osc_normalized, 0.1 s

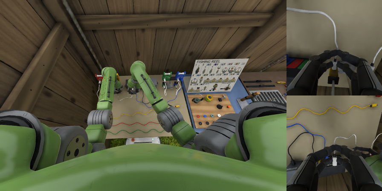R 463 67 157, 1 21 -98, 0 98 21, 0, tips 19 -2 145, 18 6 147, -18 11 146, -18 -10 146. L 525 206 58, 4 0 -100, -7 100 -1, 0, tips 18 12 144, 18 3 143, -18 -9 145, -18 13 145. Base. Camera 95 -1 812, 45 -2 -89, -4 -100 0

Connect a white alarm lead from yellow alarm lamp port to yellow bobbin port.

[0.000, 0.000, 0.000, 0.000, 0.000, 0.000, 1.00, 0.000, 0.000, 0.000, 0.000, 0.000, 0.000, 0.000, 0.000, 0.000, 0.000, 0.000, 0.000, 0.014, -0.001, 0.006, 0.000, 0.000, 0.000, 1.00, 0.000, 0.000, 0.000, 0.000, 0.000, 0.000, 0.000, 0.000, 0.000, 0.000, 0.000, 0.000, 0.000, 0.000, 0.000]
